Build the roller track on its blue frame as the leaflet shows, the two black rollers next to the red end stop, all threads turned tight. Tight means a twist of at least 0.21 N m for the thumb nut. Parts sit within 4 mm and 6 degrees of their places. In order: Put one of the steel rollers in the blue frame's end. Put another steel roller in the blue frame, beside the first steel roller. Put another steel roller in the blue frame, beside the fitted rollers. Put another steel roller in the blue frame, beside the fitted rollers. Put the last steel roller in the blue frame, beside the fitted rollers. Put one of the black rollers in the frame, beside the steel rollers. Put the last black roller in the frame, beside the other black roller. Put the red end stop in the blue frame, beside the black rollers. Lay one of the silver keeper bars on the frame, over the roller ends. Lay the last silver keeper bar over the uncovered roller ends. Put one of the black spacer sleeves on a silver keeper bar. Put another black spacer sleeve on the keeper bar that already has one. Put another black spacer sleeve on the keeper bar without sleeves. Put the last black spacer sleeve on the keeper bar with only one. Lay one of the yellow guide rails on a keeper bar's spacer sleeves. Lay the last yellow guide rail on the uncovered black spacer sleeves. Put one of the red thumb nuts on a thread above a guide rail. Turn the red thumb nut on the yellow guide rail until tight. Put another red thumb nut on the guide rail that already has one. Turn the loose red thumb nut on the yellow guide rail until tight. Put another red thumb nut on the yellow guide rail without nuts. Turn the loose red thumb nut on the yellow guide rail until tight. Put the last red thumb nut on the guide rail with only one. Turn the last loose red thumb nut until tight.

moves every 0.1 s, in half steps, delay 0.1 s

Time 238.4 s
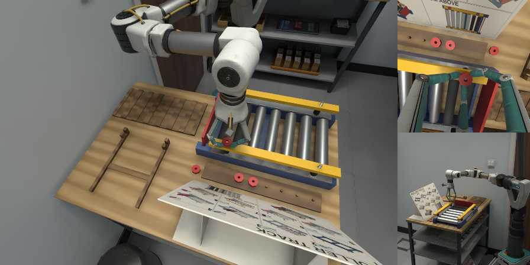C555 R514641338500600500422500563024t500486699i518512699m483510699e447580401

R500498502500518500500t501508498i486492495m511496497
R500498502500558500500t501508498
R498498500500602500500t501508498i483491495
R496498500500634500500t501509497i482491494m511495496
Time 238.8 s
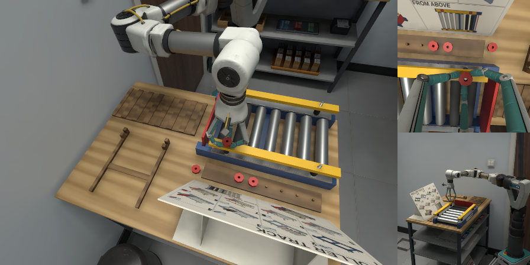C555 R514641337500600500435500576025t500485699i519511699m484511699e447580401

R496498500500646500500t501510497i481491494m512494496
R496498500500648500500t501510497i481491493
R494498501500648500500t501511496i480490493m514493495
R494498501500648500500t501511496
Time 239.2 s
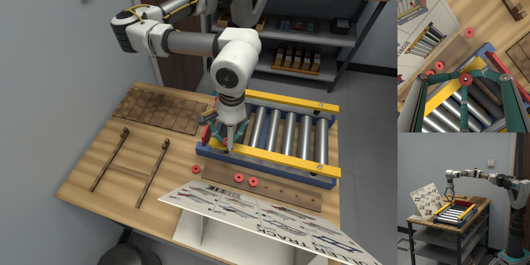C555 R513641337500600500515500599025t500485699i519511699m484511699e447580401

R494498503500648500500t501512496i480490493m516492494
R496498506500650500500t501512496m516491494
R496498506500650500500t501512497
R497498508500650500500
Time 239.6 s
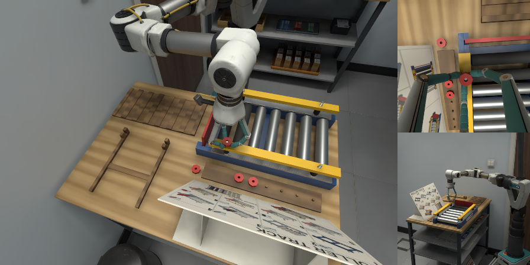C555 R512641337500600500586500551024t500486699i519512699m484511699e447580401

R497498508500648500500
R499498508500648500500t501511496i479490493
R499498508500648500500
R501498508500650500500
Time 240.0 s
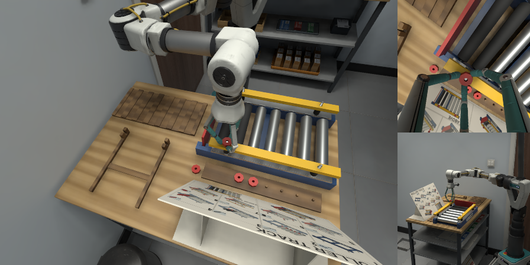C555 R512641338500600500594500466024t500486699i519512699m484511699e446579402

R501498508500650500500
R503498506500650500500
R503498506500648500500
R504498504500648500500
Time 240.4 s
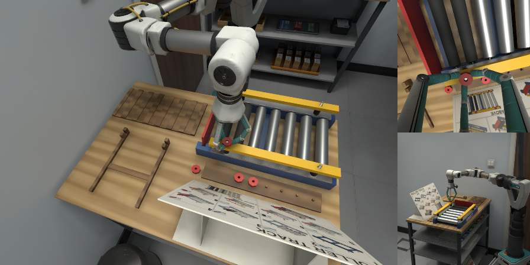C555 R512641339500600500533500406024t500486699i519512699m484511699e446579402

R506498504500648500500
R506498503500650500500
R506498503500650500500
R504498500500650500500
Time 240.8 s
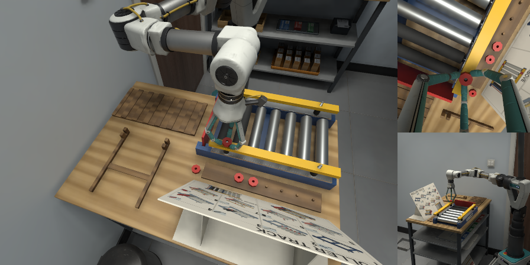C555 R513641339500600500448500414024t500486699i519512699m484511699e446579402

R504498500498648500500
R504498498500648500500
R502498498500640500500
R502498500500600500500
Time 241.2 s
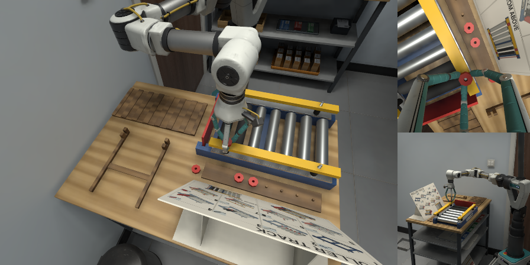C555 R514641339500600500401500485024t500486699i519512699m484510699e446579402

hold
hold
R500498504500504500500t501508498i484494495m510495497
Rt501508498
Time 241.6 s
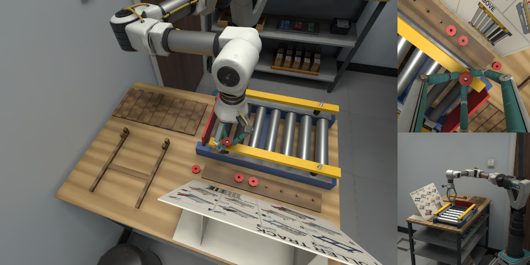C555 R514641338500600500402500518024t500486699i519512699m484510699e447579401

Rt501508498i483493495
Rt501507498i486494496m508496498
Rt500502499i495498499m503499499
R500498504500496500500t500499500i501500500m499500500
R500498502500484500500t500499500i501501500m499501500
R500498502500464500500t500499500i501501500m498501500
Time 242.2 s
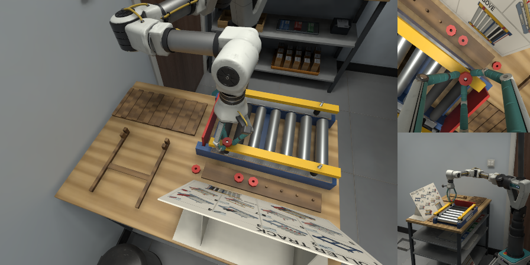C555 R514641338500600500402500517028t500484700i520512699m482511699e447579401

R500498502500428500500t500498500i501501500m498502500
R500496502500392500500t500493500i504502500m496503500
R500496502500368500500t500492500i504502500m496502500
R502496502500360500500i502500500m498500500
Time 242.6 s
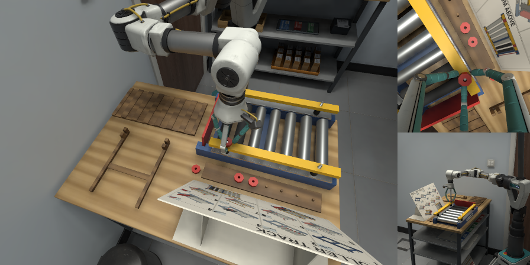C555 R513641338500600500404500472037t500478700i523514699m479513699e447579401

R502496502498358500500i499499500m500499500
R500496504498358500500i497498500
R500496504500356500500
R500496504500356500500i499499500
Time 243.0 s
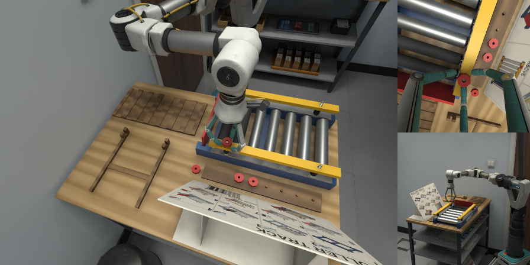C555 R513641338500600500457500410039t500474700i522513699m478513699e447579401

R500496502500356500500
R500496502500358500500
R498496502500358500500
R500498502500358500500
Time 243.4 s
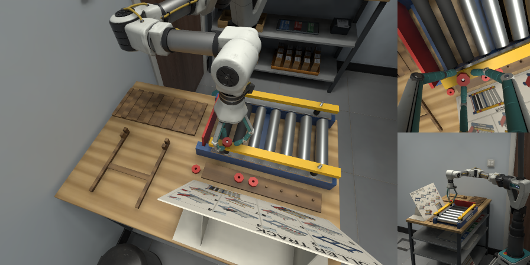C555 R513641338500600500539500408038t500474700i522513699m478513699e447579401

R500498502500356500500
R500496504500356500500
R500496504500356500500
R500496502500358500500
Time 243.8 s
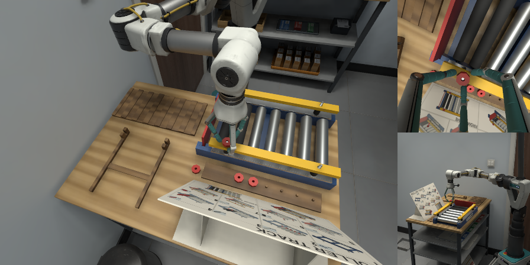C555 R513641338500600500595500469038t500474700i522513699m478513699e447579401

R500498502500358500500
R500496502498358500500
R500496502498356500500
R500496502498356500500
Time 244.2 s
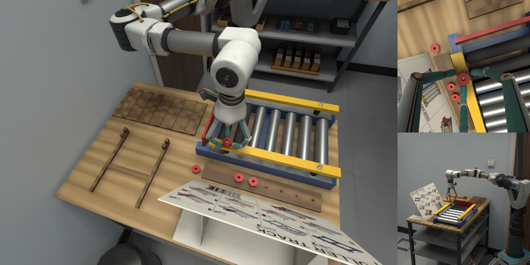C555 R513641338500600500586500551038t500474700i522513699m478513699e447579401

R500496504500356500500
R500498504500358500500
R498498504500358500500
R498496502498356500500
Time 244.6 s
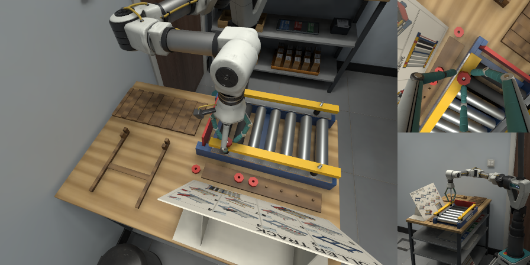C555 R513641338500600500519500598038t500474700i522512699m478513699e447579401

R500496502498356500500
R500496502498364500500
R500496504500404500500
R500496504500450500500
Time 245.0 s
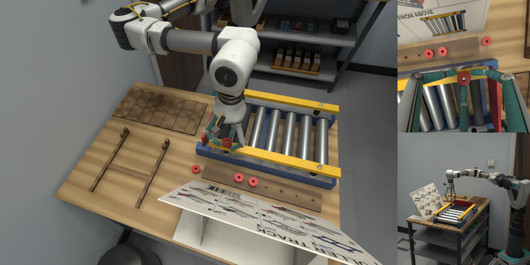C555 R513641338500600500440500580038t500474700i522512699m478513699e446578402

hold
hold
R500498502
Rt500503500i498499500m502499500
Rt500505500i496498500m504498500
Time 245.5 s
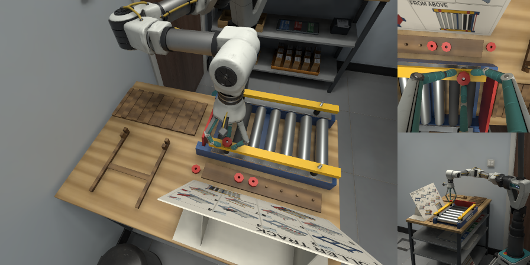C555 R513641338500600500430500572038t500475700i522512699m478513699e446578402

R502496502500502500500t500505500i496498500m504498500
R502496502500508500500t500505500i496498500m504498500
R502496502500522500500t500505500i496498500m504498500
R500498504500560500500t500501500i499500500m500499500
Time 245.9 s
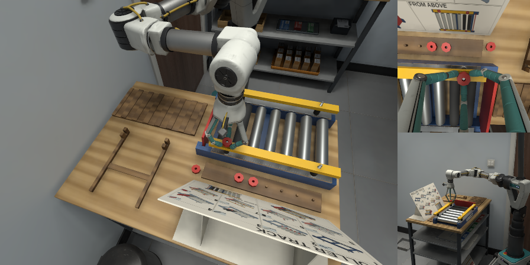C555 R513641338500600500432500573028t500480700i518510700m482511700e446578402

R500498504500600500500t500505498i493496498m507495498
R500498504500630500500t500511496i486492495m513490495
R500496502500640500500t500515495i483490493m517488493
R500496502500644500500
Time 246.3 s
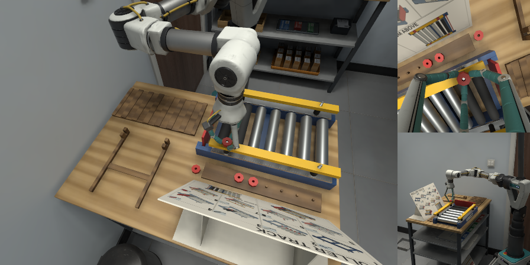C555 R513641338500600500483500599026t500481699i516510699m483511699e446578402

R500496502500644502500m515488494
R500496502500644502500
R500496502500644500500m515487494
R500496502500644500500
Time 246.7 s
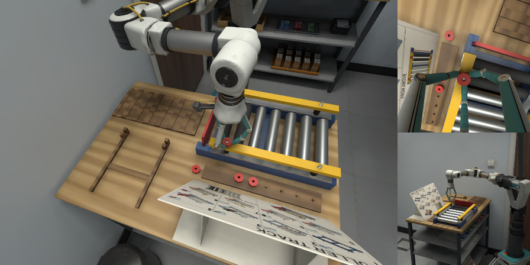C555 R513641338500600500563500578025t500482699i516510699m484511699e446578402

R500496502500644500500
R500496502500644500500
R500496502500644500500
R500496502500644500500
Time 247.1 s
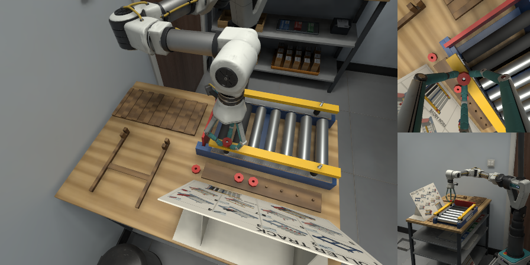C555 R513641338500600500600500503025t500482699i516510699m484511699e446578402

R500496502500644500500
R500496502500644500500m514486494
R500496502500644500500
R500496502500644500500
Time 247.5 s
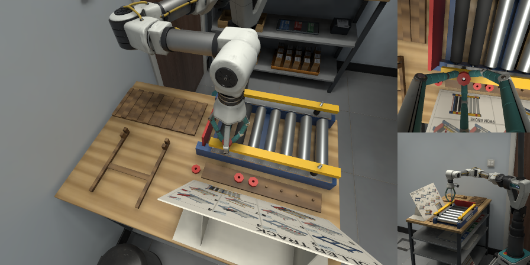C555 R513641338500600500568500427025t500481699i516509699m484511699e446578402

R500496502500644500500
R500496504500644500500
R500496504500644500500
R500496504500644500500
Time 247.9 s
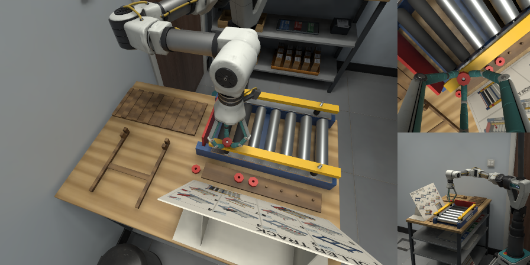C555 R513641338500600500489500401025t500481699i516509699m484510699e446578402

R500496504500642500500
R500496504500642500500
R500496502500644500500
R500496502500644500500
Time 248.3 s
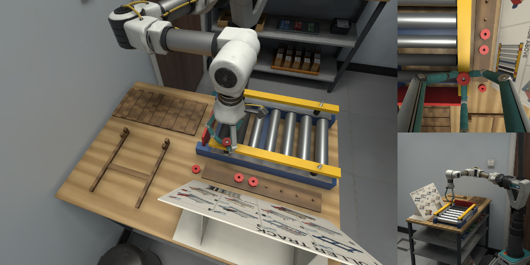C555 R513642338500600500418501442025t500481699i516509699m484510699e446577402

R500496502500636500500m513486494
R500496504500596500500
R502496504500552500500
Ri486490495
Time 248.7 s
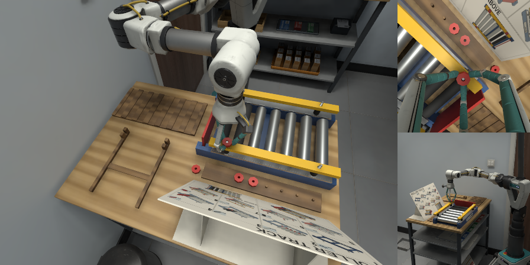C555 R513642338501600500400501510025t500481699i515509699m483509699e446577402

hold
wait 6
Rt500507498i493494497m507494497
R502494504498496500500t500499500i499500500m500500501
R502494504498484500500i501500500m499500500
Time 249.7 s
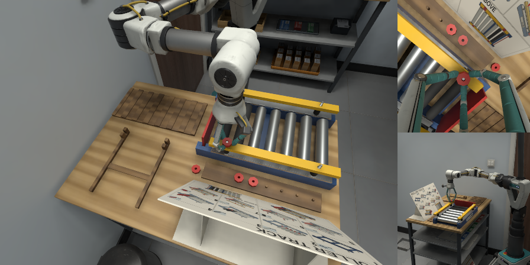C555 R513642338501600500401500514026t500481699i516510699m483510699e446577402

R502496504500464500500t500498500i501500500m499500500
R502496504500428502500t500498500i502500500m498500500
R502498502500392502500t500497500i502500500m498501500
R502496502500368500500t500497500i503501500m497502500
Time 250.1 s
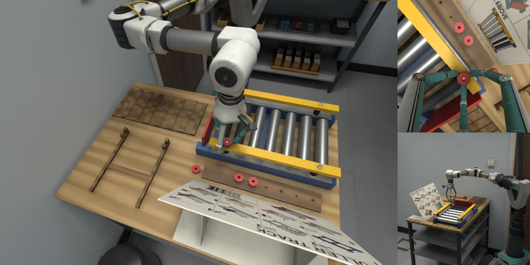C555 R513641338500600500401500486031t500478699i519512700m481511700e446577402

R500496502500360500500
R500496502500358500500
R500498504500358500500
R500496504500356500500t500499500i501500500
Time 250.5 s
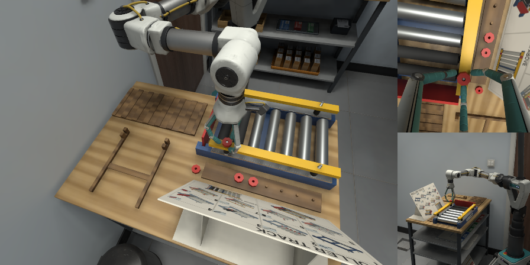C555 R513641338500600500443500418037t500475699i521513700m478512700e447577402

R500496504500356500500
R500496502500356500500
R500496502500358500500
R500498502500358500500
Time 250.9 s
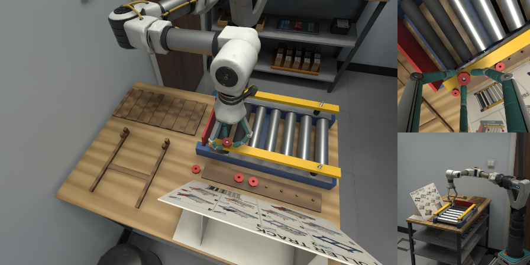C555 R513641338500600500524500403038t500474699i522513700m478512700e446577402

R502498502500358500500
R502496504500356500500
R502496502500356500500
R500496504500356500500
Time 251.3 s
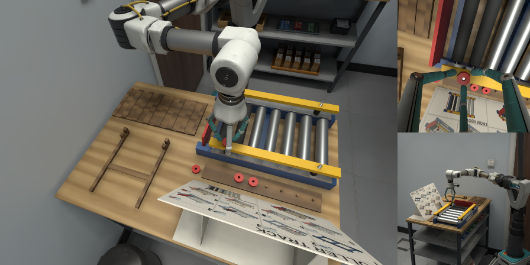C555 R513641338500600500589500454038t500474699i522513700m478512700e447577402

R500496502500358500500
R500496504500358500500
R502496502500358500500
R500498504500356500500
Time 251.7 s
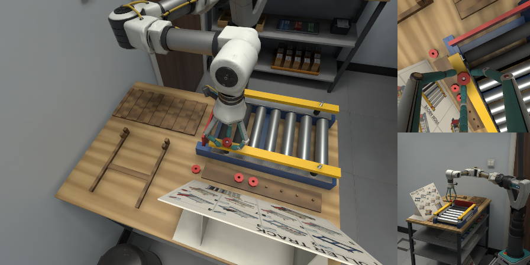C555 R513641338500600500593500536038t500474699i522513700m478512700e447577402

R500496502498356500500
R500496504498356500500
R502496504498356500500
R502498504500358500500
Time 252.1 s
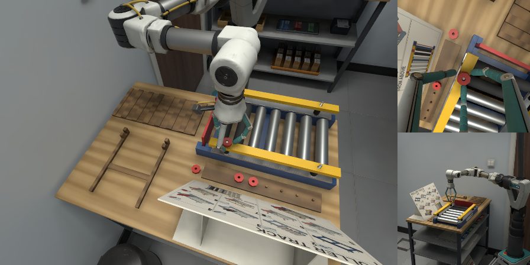C555 R513641338500600500534500594038t500474699i522513700m478512700e446577402

R502498502500358500500
R500496502500358500500
R500496502500364500500
R500496502500404500500
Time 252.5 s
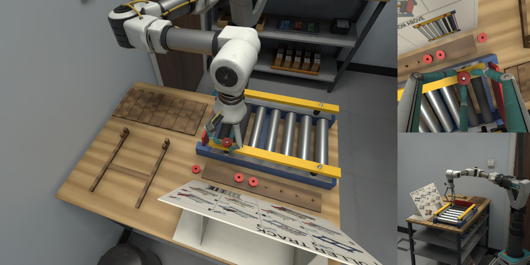C555 R513641338500600500452500588038t500474699i522513700m478512700e446577402

R502498502500450500500
hold
hold
R500496504
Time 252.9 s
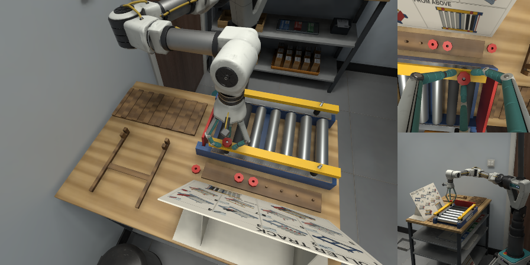C555 R513641338500600500427500568038t500474699i522513700m478512700e447577402

Rt500502500i497499500m503499500
Rt500505500i495498500m505497500
Ri496497500
R502496502500508500500t500505500i496497500m505497500
R502496502500522500500t500505500i500499500m501500500
